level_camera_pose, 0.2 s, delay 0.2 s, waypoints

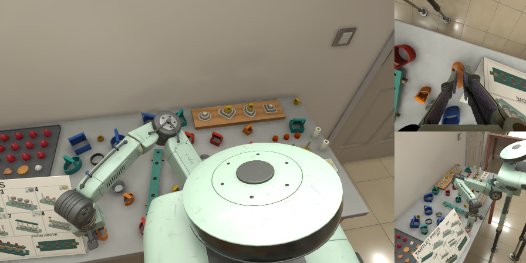R -320 891 320, -5 99 10, -90 0 -44, 12. Base. Camera 969, 1 76 65, 100 -1 0
R420723330495599510410500456012 B500500500

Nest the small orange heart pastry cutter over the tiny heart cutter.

R420711330495599510409500458010
